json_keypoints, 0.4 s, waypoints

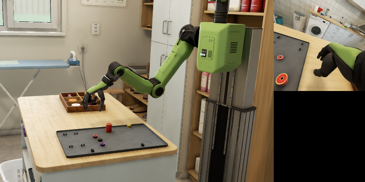R 604 -273 92, 9 12 -99, 83 -55 1, 42, tips 15 18 124, 24 75 125, 6 75 125, -10 40 66. Base. Camera 1434 1067 574, -61 -75 -24, -78 62 5
{"arm": {"points": [592.7, -287.3, 210.7, 578.3, -255.6, 91.8, 629.6, -289.7, 92.5], "thumb": [15.0, 18.4, 123.8], "index": [23.9, 74.8, 125.4], "middle": [6.1, 75.0, 125.1], "ring": [-9.9, 40.2, 65.9]}, "base": [0.0, 0.0, 0.000]}

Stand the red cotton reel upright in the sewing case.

{"arm": {"points": [579.2, -181.2, 189.9, 558.5, -153.7, 70.8, 618.3, -169.7, 72.8], "thumb": [14.8, 17.7, 124.3], "index": [24.3, 74.9, 125.8], "middle": [6.1, 75.4, 125.6], "ring": [-9.9, 40.2, 66.0]}}
